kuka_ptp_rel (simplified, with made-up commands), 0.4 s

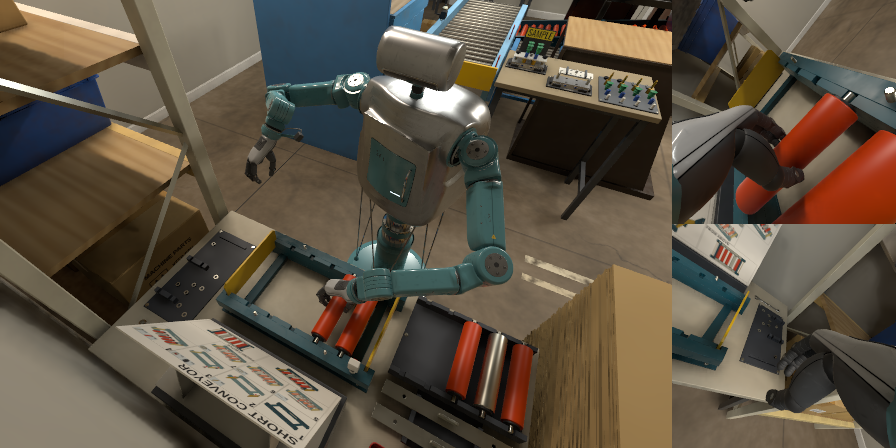R joints 72 57 -53 127 55 -93 58, 479 -243 235, -1 -1 -100, 100 -1 -1, 34, tips 15 23 124, 21 71 125, 4 72 125. L joints 60 46 -58 89 83 -59 -41, 541 205 76, 10 4 -99, -36 93 0, 43, tips 15 -18 124, 20 -76 125, 3 -77 125. Torso joints 305. Base. Camera 831 527 941, -43 -49 -76, -76 65 1

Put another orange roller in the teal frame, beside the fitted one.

R: PTP_REL {A1 0.03, A2 -0.08, A3 -0.02, A4 -0.09, A5 -0.02, A6 -0.02, A7 -0.03}
R: GRIP(34.1)
L: PTP_REL {A1 -0.81, A2 -0.44, A3 -0.10, A4 -1.01, A5 -0.16, A6 0.97, A7 -0.97}
L: GRIP(28.2)
L: SET_thumb({thumb_x -1.8, thumb_y 17.1, thumb_z 9.0})
L: SET_index({index_x 0.3, index_y -12.6, index_z 5.1})
L: SET_middle({middle_x 0.2, middle_y -7.3, middle_z 2.9})
